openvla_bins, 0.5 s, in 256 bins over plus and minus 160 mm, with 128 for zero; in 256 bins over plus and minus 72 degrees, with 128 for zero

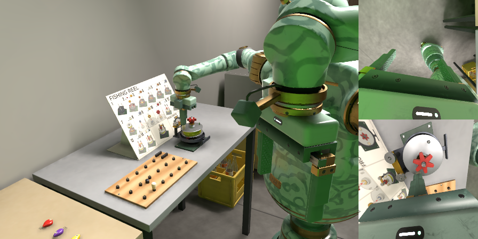R 19 10 1429, 2 92 39, 79 22 -57, 0. L 155 97 461, 4 92 38, -29 -36 89, 110. Base. Camera 670, -4 -92 -38

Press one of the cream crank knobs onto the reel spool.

128 113 122 128 128 128 56 128 128 128 128 128 128 255 128 128 128
